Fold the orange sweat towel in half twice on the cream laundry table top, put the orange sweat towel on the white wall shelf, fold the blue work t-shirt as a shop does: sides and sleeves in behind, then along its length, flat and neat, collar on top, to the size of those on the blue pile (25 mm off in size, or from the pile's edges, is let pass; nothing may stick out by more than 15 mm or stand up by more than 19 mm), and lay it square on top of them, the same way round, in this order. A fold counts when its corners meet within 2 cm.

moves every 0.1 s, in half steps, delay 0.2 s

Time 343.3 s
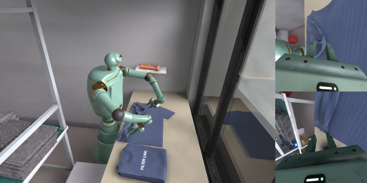C528 R484753521435576500574564522033e465678488 L531753634443568547563572473032e531676661

R475498496506514471500
R475500498506514471500
R476502499504516471500
R474504502502516471500
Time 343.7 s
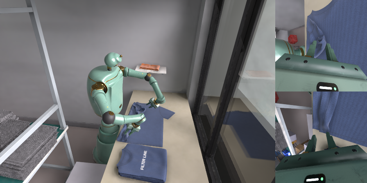C528 R478753520455589510589543515033e449677478 L531753634443568547563572473032e531676661

R474508504502516471500
R472512504500516472500
R472518502498516470500
R472522502498516470500
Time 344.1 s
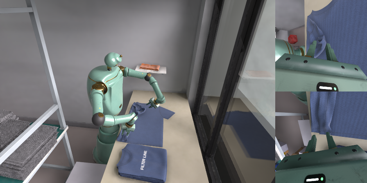C528 R473755521474596514597525505033e432676474 L531753634443568547563572473032e531676661

R474524504498516474500
R478522503499514478500
R482518503500510484500
R486512502500506488500
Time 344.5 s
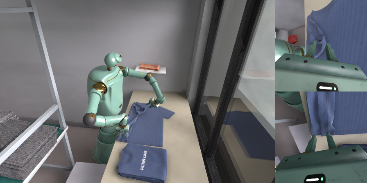C528 R468760522495599514600506493033e419675472 L531753634443568547563572473032e531676661

hold
hold
R500500500
hold
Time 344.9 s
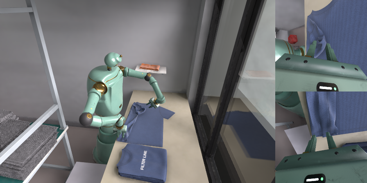C528 R466762522501599514600500491033e416675472 L531753634443568547563572473032e531676661

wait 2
R504500501
R512500502
R521502505
R525504506500500500497
R525506504
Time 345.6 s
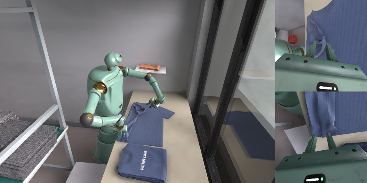C528 R468762522501599514600500491033e418676472 L531753634443568547563572473032e531676661

R523510503
R518512501
R510516503
R506518501
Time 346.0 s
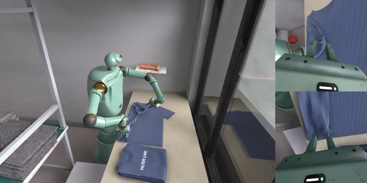C528 R473764523501599514600501491030e423679473 L531753634443568547563572473032e531676661

R502520500
R500518500
R500512500
R500506500
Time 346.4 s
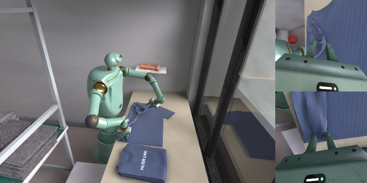C528 R474768523501599514600501491030e425681474 L531753634443568547563572473032e531676661

hold
hold
hold
hold
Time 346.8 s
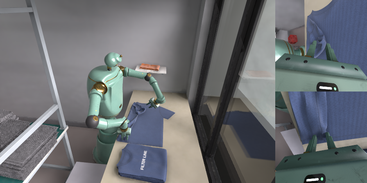C528 R475770523501599514600500491030e425681474 L531753634443568547563572473032e531676661

R498502500
R498504500
R500504500
R500504500
R500504500
R500504500
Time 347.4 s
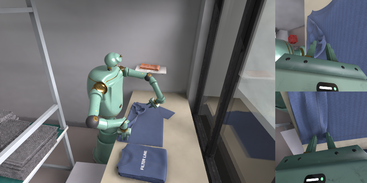C528 R474771523501599514600500491030e425682474 L531753634443568547563572473032e531676661

hold
hold
hold
R500502500500500500496
hold
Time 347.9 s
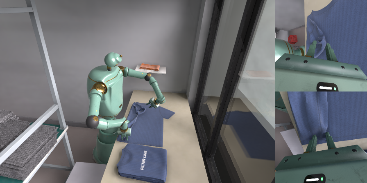C528 R475771523501599514600500491030e425682474 L531753634443568547563572473032e531676661

R498504500
hold
R498502500500500500495
hold
R498504500500500500495
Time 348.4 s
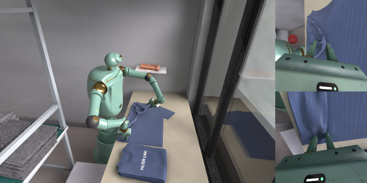C528 R475771523501599514600500491021e425682474 L531753634443568547563572473032e531676661

hold
R498502500500500500495
hold
R498504500500500502497
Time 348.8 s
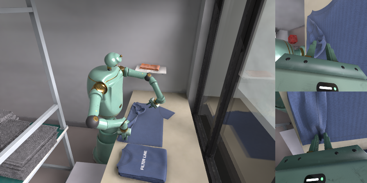C528 R475771523502599514600499491012e425682474 L531753634443568547563572473032e531676661

hold
R496504501500500500497
hold
R496504501500500502495
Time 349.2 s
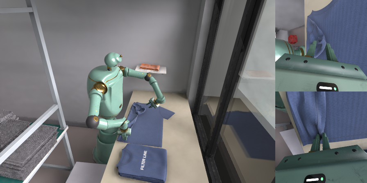C528 R475771523502599514600500491003e425682474 L531753634443568547563572473032e531676661

hold
R498502500
R498504500
R498504500
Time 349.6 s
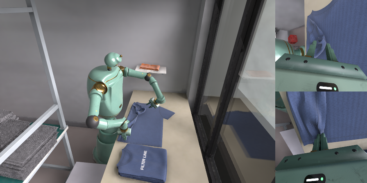C528 R475771523501599514600500491002e425682474 L531753634443568547563572473032e531676661

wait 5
R498500500
R498496500500500502500
R498492500501500506500
R500486500501500508500
R502484500501502510500
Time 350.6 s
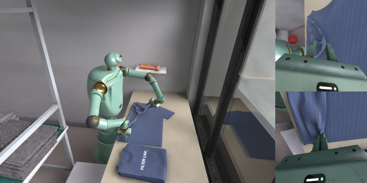C528 R474770523500599514600501491002e426682474 L531753634443568547563572473032e531676661

R502482500500500514500
R504482499501500518500
R508484499503500520500
R508488497503500518500
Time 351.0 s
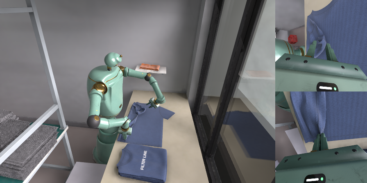C528 R475767523491599515599510491002e429681474 L531753634443568547564572473032e531676661

R507490495502500516500
R506492497500500512500
R506494497499500508500
R504496499501500506500
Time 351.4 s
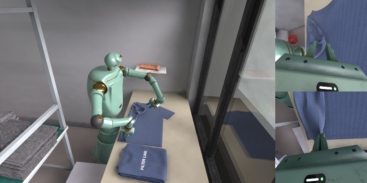C528 R477764522479596516597523490002e435681475 L531753634443568547563572473032e531676661

hold
hold
hold
hold
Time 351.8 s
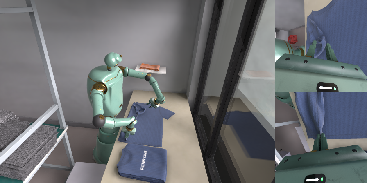C528 R478764522476596517596526491002e436681476 L531753634443568547563572473032e531676661

R500500498501500504500
R503500495501500508500
R507500493500500514500
R509500493501500518500
R511502492501500524500
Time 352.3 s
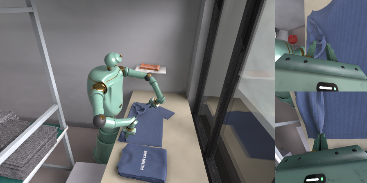C528 R478764521472594517595530491002e439681476 L531753634443568547563572473032e531676661

R511502492504500526500
R511504492504500528500
R509508495502500526500
R509508495501498524500
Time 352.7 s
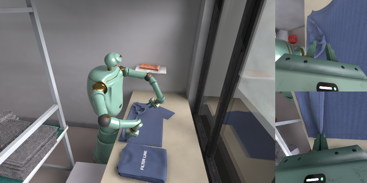C528 R480764519455587519588547491002e449683480 L531753634443568547563572473032e531676661

R508508497501498520500
R504508497500500516500
R502506498499500510500
R500502500501500506500
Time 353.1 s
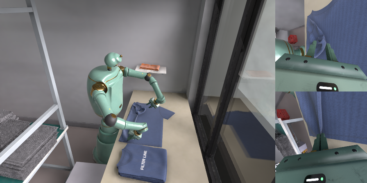C528 R482766518441578520579561492002e457686486 L531753634443568547563572473032e531676661

R500500500
R500500500
hold
hold
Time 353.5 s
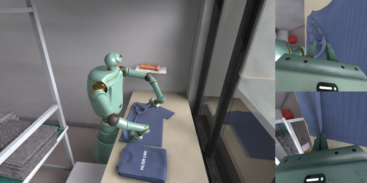C528 R483767518438576520576564493002e459687487 L531753634443568547563572473032e531676661

hold
R498500500500500500513
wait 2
R500498500
hold
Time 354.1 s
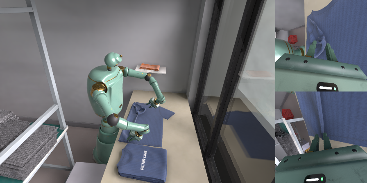C528 R483767518438576520576564493015e459687487 L531753634443568547563572473032e531676661

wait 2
R506494497
R511486494500500500503
R517478493
R521474495500500498500
R516470500499500494500
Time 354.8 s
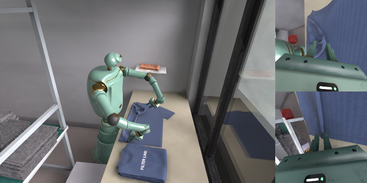C528 R485764517438576520576564492018e460685487 L531753634443568547563572473032e531676661

R509466505499500490500
R504464514498500486500
R505464521499500482503
R507466531499500482500
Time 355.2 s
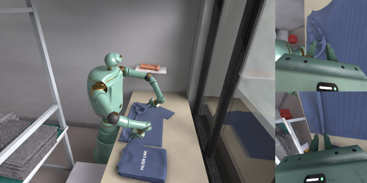C528 R488759517442579519580560492018e458680484 L531753634443568547563572473032e531676661

R508466539498500484500
R506470542498500484500
R506474542500500486500
R503480534501500490500
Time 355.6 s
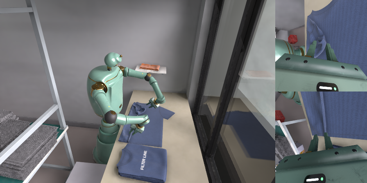C528 R490751526455587518588547491021e456676482 L531753634443568547563572473032e531676661

R504486526501500494500
R502494514
hold
hold
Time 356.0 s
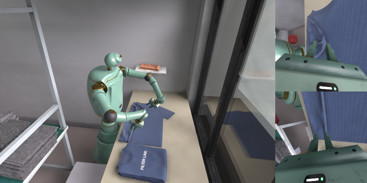C528 R490748531460590518590542492021e456675482 L531753634443568547563572473032e531676661

hold
hold
L500498502501496496500
L500498500505492493500
L498498500509488491500e501500504
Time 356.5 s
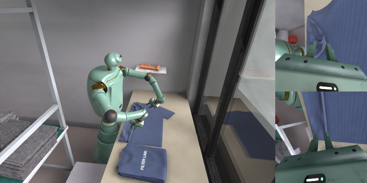C528 R490748531459590518590543492021e456675482 L531753634443568547564572473032e531676661

L496498501512482488503
L494498503514478486500e502498512
L492496503516474486500
L488496502516474484500
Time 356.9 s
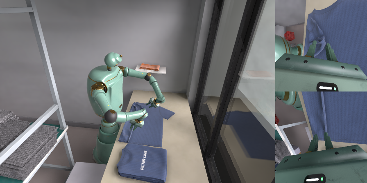C528 R490748531459590518590543492021e456675482 L531753634444569546572568486035e532675663

L488496502518474483500e500492512
R498498500 L486498504518474483500e499500518
L484498504516474484500e499502522
L480500505516474484500
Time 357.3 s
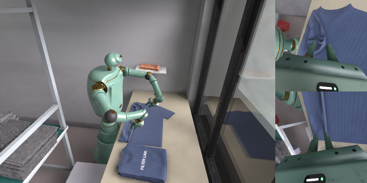C528 R490748531459590518590543492021e456675482 L529752634444570544580559509035e532674666

L478498503518474483500
L478498503518474483500
L479498505516474484503
L477500507516474486500e500494516
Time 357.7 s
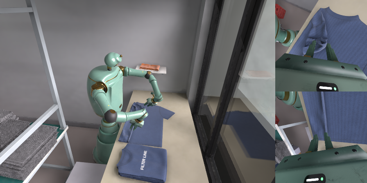C528 R490748531459590518590543492021e456675482 L525752635445572542583545532035e532672669

L475500506516474486500e499502520
L473500506516474484500e499498518
L473498506518474483500e500490512
L471498506518474483500
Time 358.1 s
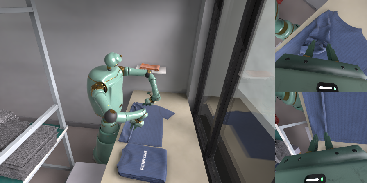C528 R490748531459590518590543492021e456675482 L519752637446574540580530553038e532670673

L469500507516474484500
L469500507516474484500e498494516
L467500509516474486503e497504519
L461502510512476488500e497504521
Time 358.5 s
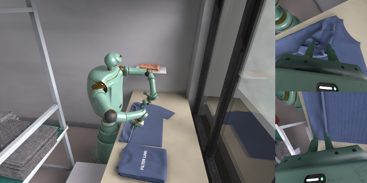C528 R490748531459589518590543492021e456675482 L513752638448576539570512570038e532668676

L453504509507478491500e496504525
L439514509503478493500e494508529
L431522510499480496503
L441530511498484498500
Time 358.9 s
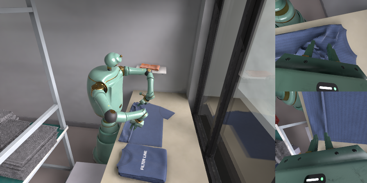C528 R490748531459590518590543492021e456675482 L502754640448578535555500584041e531669681

L462536505498486498500
L480544503
L492546501500496500500
L498540500
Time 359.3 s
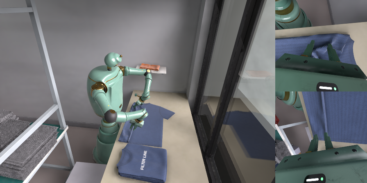C528 R490748531459590518590543492021e456675482 L493760642446579529547500588044e529675684

L500530500
L498516500
hold
hold
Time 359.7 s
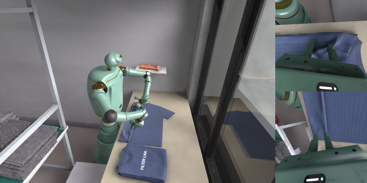C528 R490748531459590518590543492021e456675482 L493768642445578529546500589044e528680683

hold
L504498499
L510498497498502498504
L515500494
L519500493500502498504
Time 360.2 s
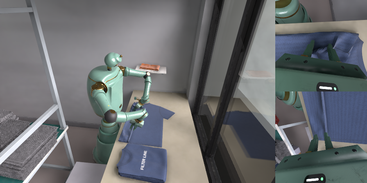C528 R490748531459590518590543492021e456675482 L493768641445579529546500589044e529680683

L523500493499504496500
L527500490497504496504
L527500488497504496500
L527500490497504496504
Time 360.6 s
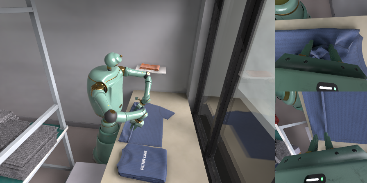C528 R490748531459590518590543492021e456675482 L498769640448580529548500588057e529679681

L527500490497504496500
L527500490497504496504
L529500490499504496500
L527498490499504496503
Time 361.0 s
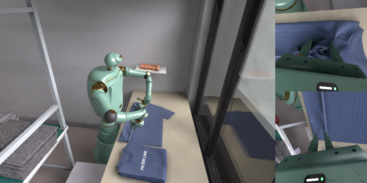C528 R490748531459590518590543492021e456675482 L504769637450582529551500586065e530679679

L525498490497502496500
L521500493497502496500
L516500496
L510500497
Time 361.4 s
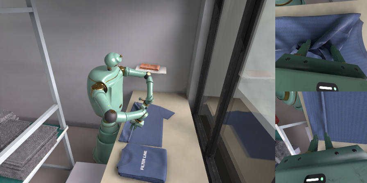C528 R490748531459590518590543492021e456675482 L510769635453584529553500585068e530678677

L506500497
hold
hold
hold
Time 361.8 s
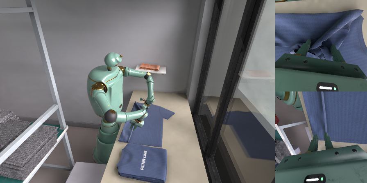C528 R490748531459590518590543492021e456675482 L512769634454584529553500585068e530678676

L490500503
L483498507
L479498509
L477494509
L479482507
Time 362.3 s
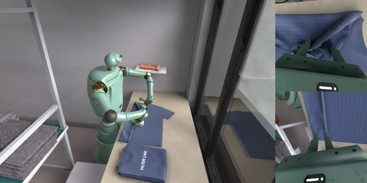C528 R490748531459590518590543492021e456675482 L509769635454584529553500585068e530678677

L486470502
L493466497
L497466496
L503468495
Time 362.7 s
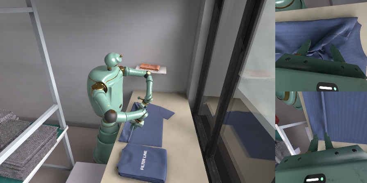C528 R490748531459590518590543492021e456675482 L506764636454584529553500585068e530675679

L507470495
L513470494500502500500
L517470491
L523472491
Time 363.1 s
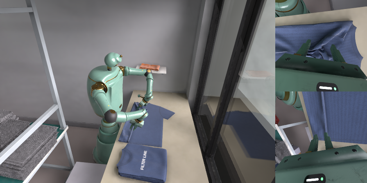C528 R490748531459590518590543492021e456675482 L507758635454584529553500585068e531670680

L525474490
L531476489
L534478487
L542480486
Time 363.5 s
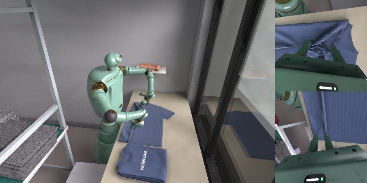C528 R490748531459590518590543492021e456675482 L512752633454584529554500584068e532666678

L546482483
L544484485
L541488488
L533492489
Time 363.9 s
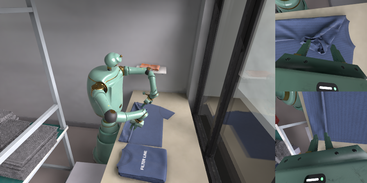C528 R490748531459590518590543492021e456675482 L522748630454584529554500584068e532664674

L523494493
L512496496
L504498499
hold
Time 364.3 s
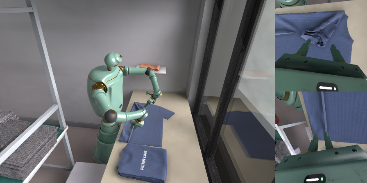C528 R490748531459590518590543492021e456675482 L528746628454584530554500584068e532664671

hold
R500498502500496498500 L500500502498502500500
R501498504499490494500 L500498502
R499496506499482492500 L502496502498504502500
R497496508501476492500 L503496504496508503497
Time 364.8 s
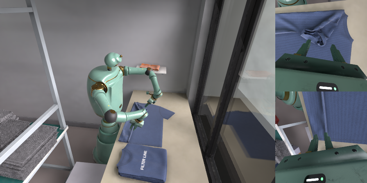C528 R490748531460590517591542494021e456675482 L528746628454584529555501584068e532664672

R499496510501470490500 L503496504494510503500
R500496512500466488500 L505494505494512503500
R500494512500466486500 L505494505494512503500
R500496514500466486500 L505494505494510503500
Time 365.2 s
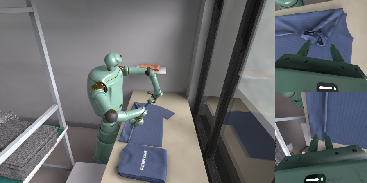C528 R491747533464593510593535512021e458675482 L529745629454584529559504580065e532664673

R502496516500466486500 L503494506494510503500
R503496518500466488500 L505494505494512503496
R503496518500466488500 L505494505496512503500
R503498518500466488500 L505496505496510503500
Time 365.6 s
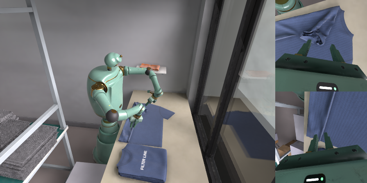C528 R491746536472596502590525536021e459676483 L530744630455584530566509575063e532664674

R503498518500466488500 L505496503494512503500
R505498520502466486503 L505496505494512503497
R505498521502466486500 L505494505494510503500
R505498523500466488500e507516509 L505494505494510503500
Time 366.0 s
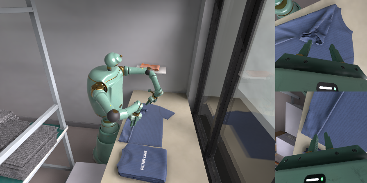C528 R492746540482598496580517558021e461677485 L532743631456584530572513568057e532664675

R505498523500466488500 L505496505494512503500
R505498523500466486500 L505498505494512503497
R506500525500466486500 L505496505496510503500
R506500525500466488500 L505496505496510503500
